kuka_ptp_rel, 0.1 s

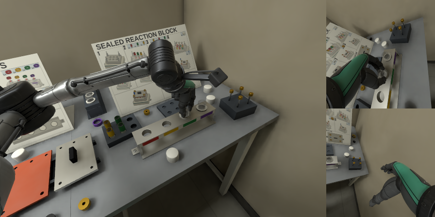R joints 116 48 -61 103 -102 101 -134, 531 -169 306, 0 1 -100, 100 9 0, 96, tips 15 -12 123, 21 106 124, 4 106 125, -13 107 122, -28 104 102. L joints 94 53 -72 122 58 -86 64, 519 133 89, -3 1 -100, -100 3 3, 19, tips 15 -30 124, 24 -63 125, 6 -65 125, -11 -43 56, -22 -42 51. Torso joints 160. Base. Head 24 27. Camera 188 37 389, 68 36 -64, 40 -91 -10

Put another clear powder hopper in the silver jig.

L: PTP_REL {A1 -0.09, A2 0.02, A3 -0.05, A4 0.01, A5 -0.11, A6 0.08, A7 0.02}
L: GRIP(4.9)
